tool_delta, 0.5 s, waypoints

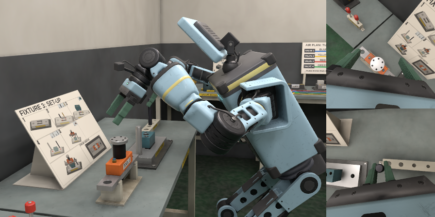R -74 326 1584, -55 83 -3, -6 -1 100, 19. L -155 236 964, -59 78 -19, -32 -1 95, 110. Base. Camera 490, 0 22 98, 100 1 0

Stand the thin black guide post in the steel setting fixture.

R497363493515500480489 L499500500 B500500500
